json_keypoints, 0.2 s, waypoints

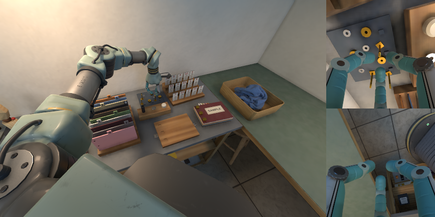R 163 -587 242, 0 0 -100, 0 100 0, 22, tips 0 -19 147, 16 9 146, -16 9 146. L 616 371 87, 0 0 -100, -46 -89 0, 22, tips 0 19 147, 16 -10 146, -16 -10 146. Base. Head 28 48. Camera 96 36 625, 59 31 -75, 46 -89 0
{"right": {"points": [163.7, -587.1, 361.5, 163.4, -607.8, 241.5, 163.4, -566.1, 241.6], "thumb": [0.0, -19.1, 146.6], "index": [16.2, 9.4, 146.4], "middle": [-16.2, 9.4, 146.4]}, "left": {"points": [615.4, 371.0, 207.4, 606.1, 352.4, 87.4, 625.2, 389.8, 87.4], "thumb": [0.0, 19.2, 146.6], "index": [16.2, -9.7, 146.2], "middle": [-16.2, -9.7, 146.2]}, "base": [0.0, 0.0, 0.000], "head": [0.483, 0.844]}

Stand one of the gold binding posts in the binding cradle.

{"right": {"points": [163.5, -587.2, 361.4, 163.4, -608.1, 241.4, 163.4, -566.0, 241.5], "thumb": [0.0, -18.9, 146.2], "index": [16.4, 9.6, 146.5], "middle": [-16.4, 9.6, 146.5]}, "left": {"points": [616.4, 372.2, 194.9, 607.8, 357.8, 74.9, 625.3, 386.9, 74.9], "thumb": [0.0, 14.3, 146.6], "index": [13.2, -7.7, 146.1], "middle": [-13.2, -7.7, 146.2]}, "base": [0.0, -0.1, 0.000], "head": [0.481, 0.844]}
